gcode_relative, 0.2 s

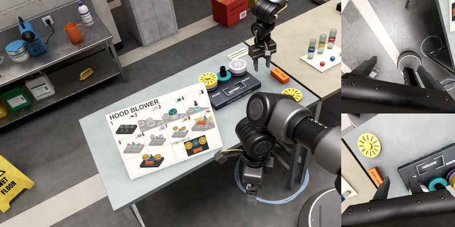R 528 -339 151, 0 0 -100, 85 53 0, 46. L 480 365 319, 0 0 -100, 0 -100 0, 110. Base. Camera 431 816 1100, 33 -62 -71, -94 -29 -19

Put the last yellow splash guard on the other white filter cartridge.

T1 G91 G1 X-27.6 Y7.2 Z-9.6 A0.0 B0.0 C0.0 S50.1
